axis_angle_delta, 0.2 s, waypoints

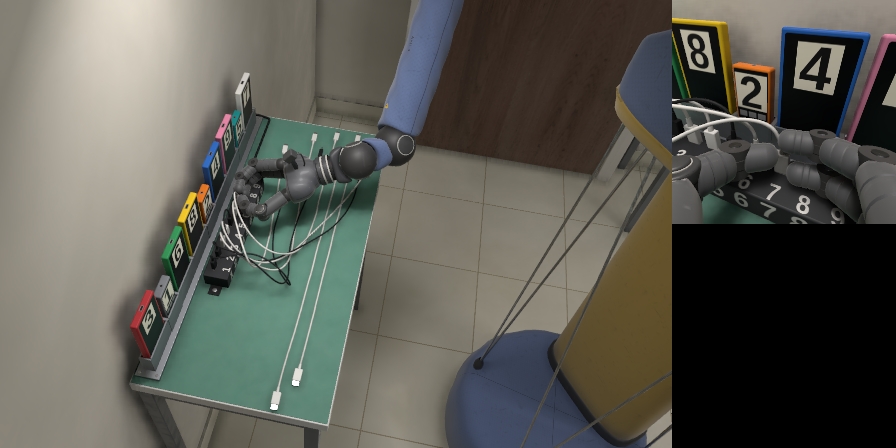R 688 -526 859, 91 -28 -31, -30 -96 0, 3, tips 0 -17 160, 15 4 160, -15 13 160. Base. Camera 896 324 1889, -28 -54 -79, -91 41 4

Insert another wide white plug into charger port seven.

position: 0.1 0.0 0.0; rotation: -0.92 0.07 0.38 0.1; gripper: 0.3; thumb: 0.0 0.1 -0.2; index: 0.0 0.8 -0.1; middle: 0.0 0.2 -0.1
base: 0.0 0.0 0.0
